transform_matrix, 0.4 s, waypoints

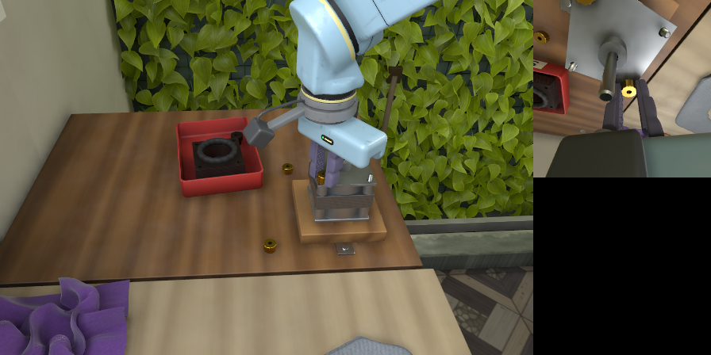R 518 -235 106, 0 0 -100, -61 79 0, 16. Camera 618 215 463, -5 -77 -63, -100 6 1
matrix: -0.794 -0.608 0.001 0.518 -0.608 0.794 0.003 -0.235 -0.002 0.002 -1.000 0.106; gripper: 0.016

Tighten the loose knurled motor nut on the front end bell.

matrix: -0.955 0.298 0.001 0.512 0.298 0.955 0.002 -0.236 -0.001 0.003 -1.000 0.106; gripper: 0.000
